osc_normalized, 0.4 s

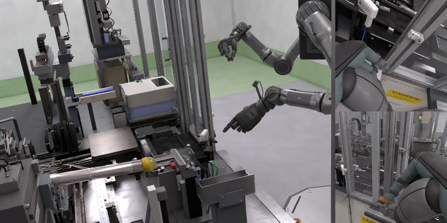R 557 6 254, -30 59 -75, 55 75 37, 0, tips 18 45 148, 19 66 149, 8 54 75, -12 51 67, -26 50 61. L 367 446 61, 66 -50 -56, -41 -86 29, 78, tips 18 9 148, 18 -121 149, 7 -52 88, -12 -48 78, -25 -47 71. Camera -323 2022 760, 52 -78 -33, -85 -51 -13

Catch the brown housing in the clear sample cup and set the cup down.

[0.000, 0.000, 0.000, 0.000, 0.000, 0.000, 1.00, 0.000, 0.000, 0.000, 0.000, 0.000, 0.000, 0.000, 0.000, 0.000, 0.000, 0.000, 0.000, 0.000, 0.000, 0.000, -0.168, 0.475, -0.011, 0.143, 0.084, 0.413, -0.36, 0.000, 0.000, 0.000, 0.000, 0.000, 0.000, 0.000, 0.000, 0.000, 0.000, 0.000, 0.000, 0.000, 0.000, 0.000]
